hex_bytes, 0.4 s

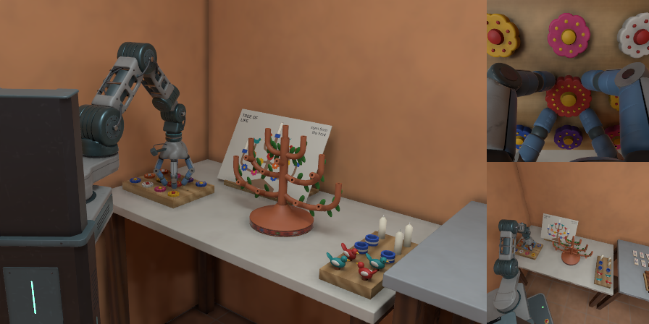R -242 664 1851, 0 100 0, -9 0 100, 49, tips 0 -33 157, 34 0 157, 0 35 157, -33 0 157. Base. Camera 712, 1 30 95, 100 -2 0

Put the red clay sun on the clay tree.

7E37DC669800800800C9B800800800800800800800800800800800800800800800
